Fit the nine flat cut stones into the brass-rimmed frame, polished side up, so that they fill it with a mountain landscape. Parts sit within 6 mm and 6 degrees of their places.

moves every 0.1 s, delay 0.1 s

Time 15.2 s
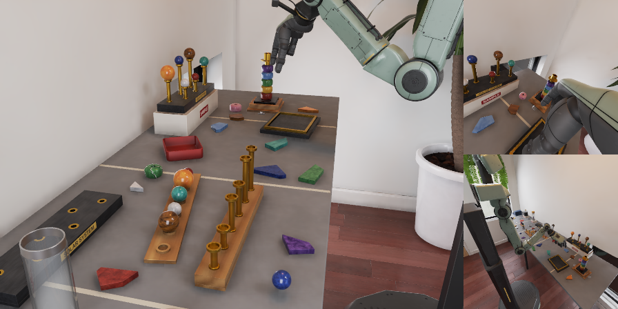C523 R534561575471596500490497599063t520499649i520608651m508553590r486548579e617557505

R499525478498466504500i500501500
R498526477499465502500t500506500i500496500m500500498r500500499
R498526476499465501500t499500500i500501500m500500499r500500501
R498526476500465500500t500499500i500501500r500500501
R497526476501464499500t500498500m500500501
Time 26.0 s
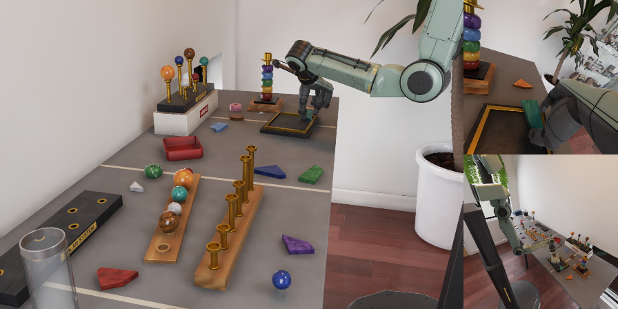C523 R565604590495598518574492567025t520525648i520586649m508553581r486550572e618557505

Rt500499500i500501500m500501497
Ri500502500
Rt500498500i500502500
Rt500497500i500503500
hold
Rt500497500i500503500m500499505r500498504
Rt499498500m500500507r500498507
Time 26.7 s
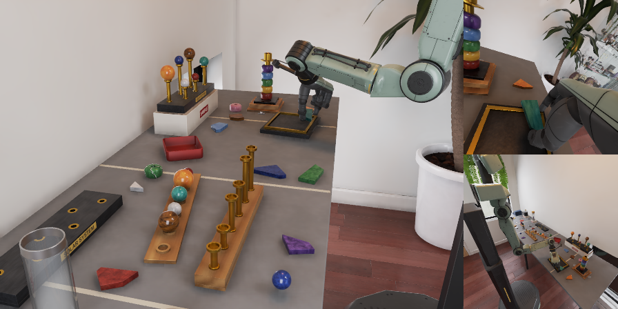C523 R565604590495598518574492567031t520522648i520590649m508554578r486551569e618557505

Rt499498500i499502500m500500507r500498508
Ri499502501m500500506r500499506
R500499500m500499505
R500494500r500500502
R500488500
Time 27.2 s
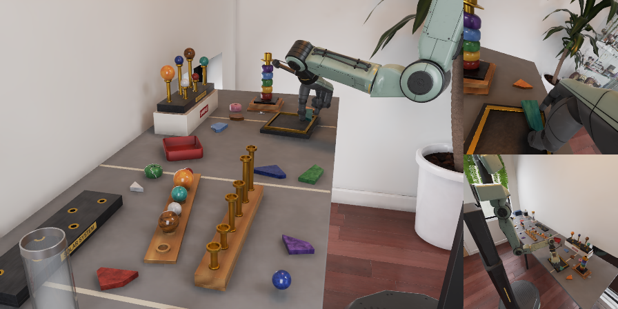C523 R565604590495598518574492567034t520520648i519593650m508552589r487548579e618557505

R500491500
R500497500
hold
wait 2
R495498513497500503500
R491495526495500505500
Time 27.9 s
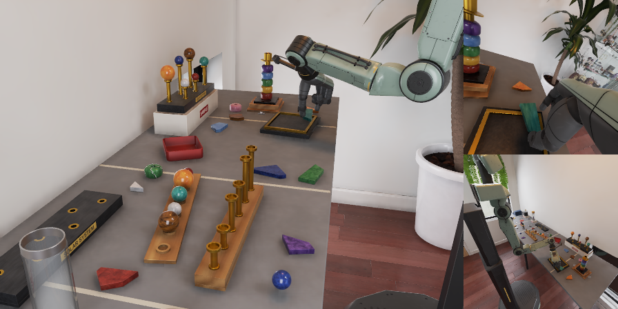C523 R565601590495598518574492567034t520520648i519594650m508552589r487548579e617557505

R493495525496500504500
R496499515498500503500
R498506505
R500511500
R500509499
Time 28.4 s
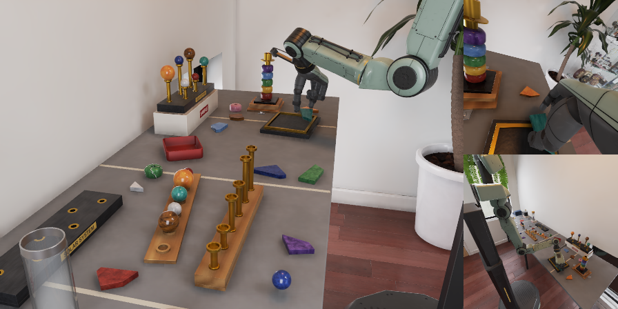C523 R562601599489599512574501567034t520520648i519593650m508552589r487548579e612556511

R499505499
R497502495
R496501490
R495500487
R495500488
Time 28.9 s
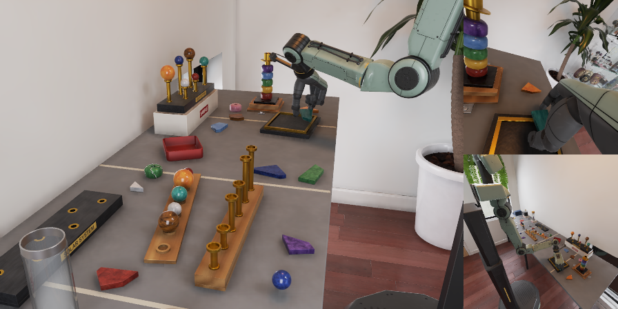C523 R561604597489599512574500567034t520520648i519594650m508552589r487548579e613556510

R497500493
hold
R500499501
R501497502
R500494501
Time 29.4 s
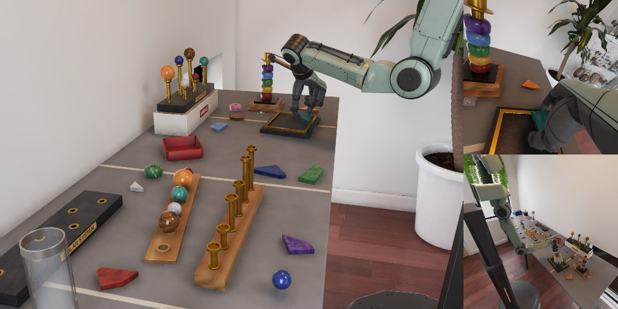C523 R559604593489599512574500567034t520520648i519594650m508552589r487548579e613556509

R500490500
R500487500
R500486501
R500491501
hold
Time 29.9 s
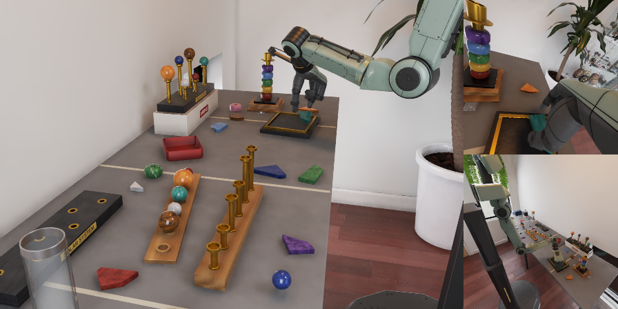C523 R559598594488599512574500567034t520520648i519594650m508552589r487548579e612556510

hold
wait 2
R504507506
R507513511
R506511509500500499500
R503506505
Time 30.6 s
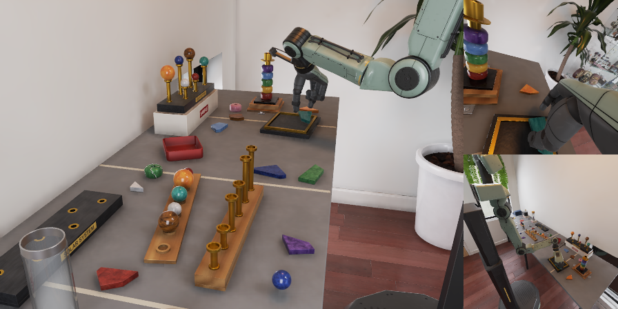C523 R561600596489599512574500567034t520520648i519594650m508552589r487548579e613556510

R501507502
R500510500
R501509500
R501505500
R503502500
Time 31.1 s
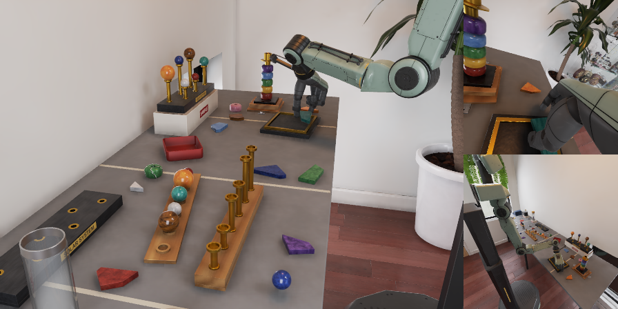C523 R562605598490599512574500567034t520519648i519594650m508552589r487548579e613556511

R506500500
R507500501
R507500501
hold
hold
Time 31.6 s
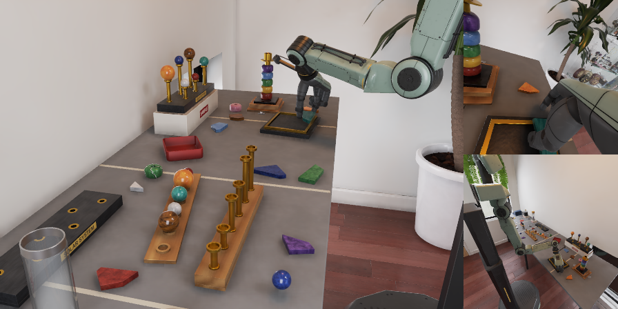C523 R565605598489599512574500567035t520519649i519594650m508552589r487548579e614556510

R500499500
R499497500
R499493500
R499490500t498502501
R500487500
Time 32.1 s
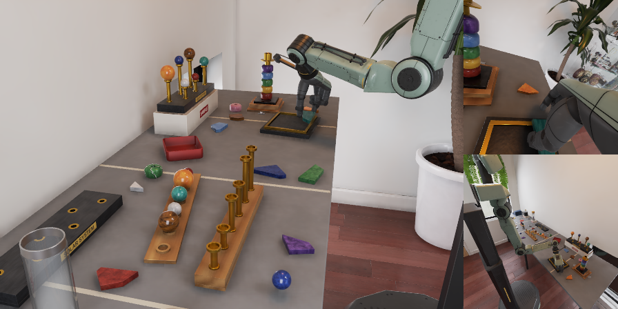C523 R565604598489599512574500567035t520518649i519594650m508552589r487548579e614556510

R500486500t499501500
R500491500t501500500
hold
Rt501499500
hold
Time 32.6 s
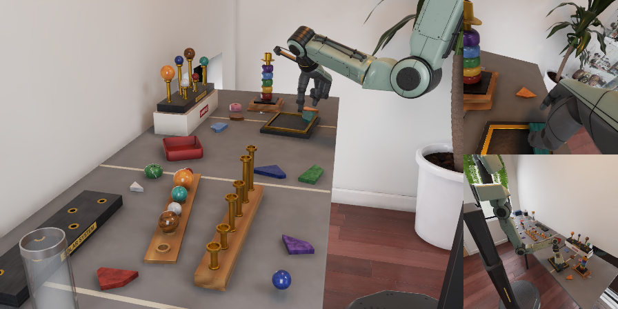C523 R565599598489599512574500567034t519520649i519594650m508552589r487548579e614556510

hold
R510501496
R520502492
R528502488
R531502487500500501500
R522502491
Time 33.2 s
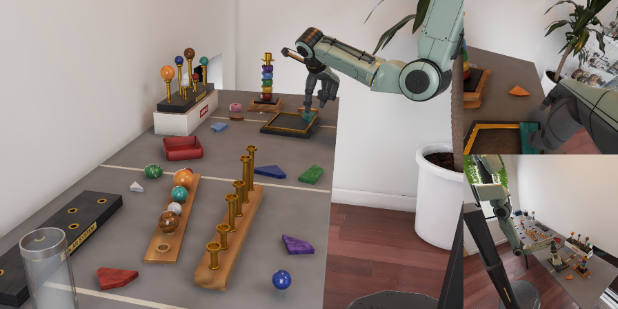C523 R572599595489599512574500567035t520519649i519594650m508552589r487548579e620557505

R511502495
R503506499
R500509500
R500508500
R500504500
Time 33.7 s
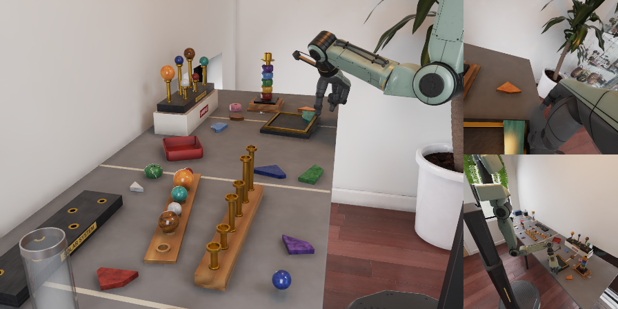C523 R579602593488599512574500567035t520519649i519594650m508552589r487548579e625558501

R496501502
R493500503
R494500502
hold
R501499499
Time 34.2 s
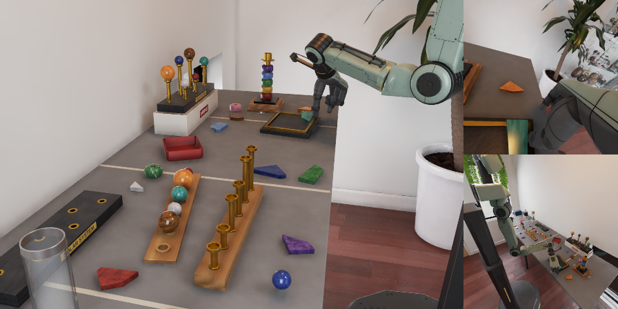C523 R577603593489599512574500567034t519519649i519594650m508552589r487548579e623558502

R503498499
R502494499
R501490500
R500487500
R500486500
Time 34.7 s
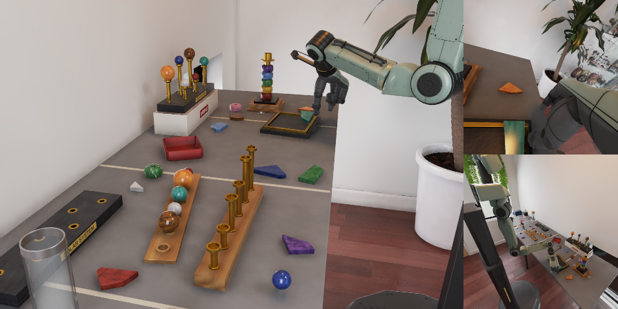C523 R577600593489599512574500567034t520519649i519594650m508552589r487548579e624558502

R500491500
hold
hold
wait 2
R499490502501499500500i500499500
R499482506501496501500
